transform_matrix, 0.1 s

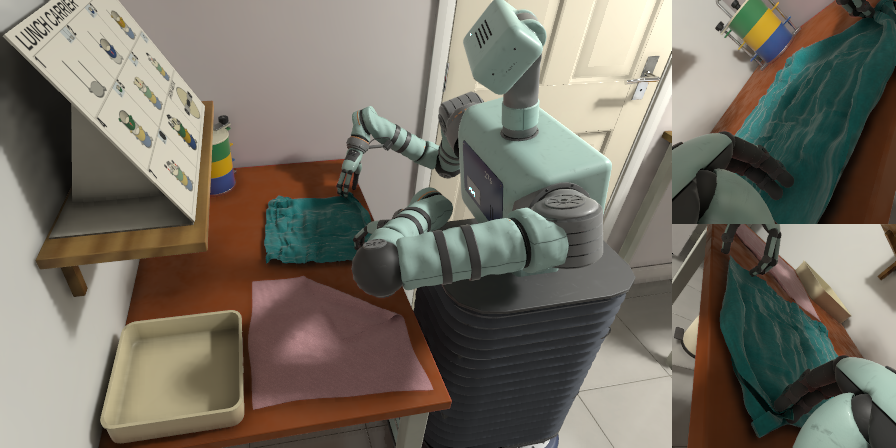R 320 -373 20, 9 11 -99, 63 76 14, 45, tips 13 10 104, 18 68 105, 3 68 105. L 319 -93 21, 13 -7 -99, -86 49 -14, 44, tips 12 -11 104, 18 -68 105, 3 -68 106. Base. Camera 574 759 753, -15 -79 -59, -98 18 1
right matrix: -0.771 0.631 0.087 0.320 0.637 0.763 0.111 -0.373 0.004 0.141 -0.990 0.020; gripper: 0.045; thumb: 0.013 0.010 0.104; index: 0.018 0.068 0.105; middle: 0.003 0.068 0.105
left matrix: -0.498 -0.858 0.126 0.319 -0.867 0.493 -0.067 -0.093 -0.005 -0.143 -0.990 0.021; gripper: 0.044; thumb: 0.012 -0.011 0.104; index: 0.018 -0.068 0.105; middle: 0.003 -0.068 0.106
base: 0.000 0.000 0.000

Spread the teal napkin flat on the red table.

right matrix: -0.771 0.631 0.087 0.318 0.637 0.763 0.112 -0.372 0.004 0.142 -0.990 0.038; index: 0.018 0.068 0.106
left matrix: -0.497 -0.858 0.127 0.317 -0.867 0.493 -0.067 -0.093 -0.005 -0.143 -0.990 0.038; gripper: 0.045; middle: 0.003 -0.068 0.105
